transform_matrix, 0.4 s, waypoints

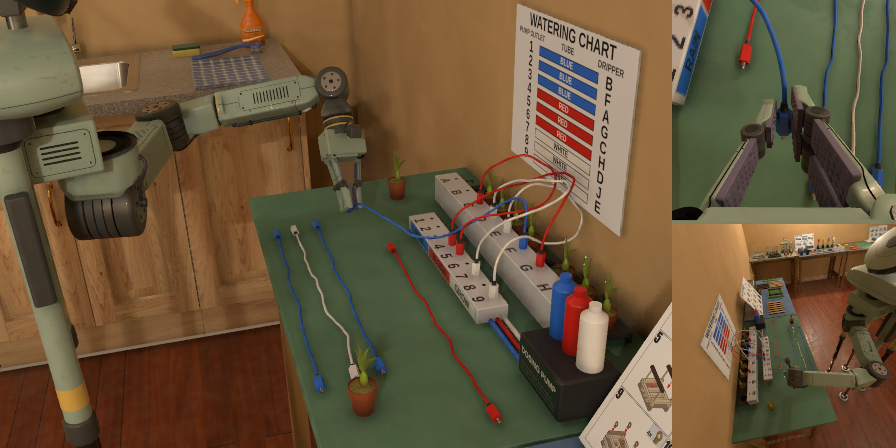R 700 81 81, -14 -57 -81, -99 4 14, 13. Base. Camera 133 -1215 720, 34 83 -44, 91 -41 -6
matrix: 0.043 -0.990 -0.137 0.700 -0.821 0.043 -0.569 0.081 0.569 0.136 -0.811 0.081; gripper: 0.013
base: 0.000 0.000 0.000

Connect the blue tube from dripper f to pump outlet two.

matrix: 0.186 -0.982 -0.042 0.703 -0.495 -0.056 -0.867 0.049 0.849 0.182 -0.497 0.159; gripper: 0.000
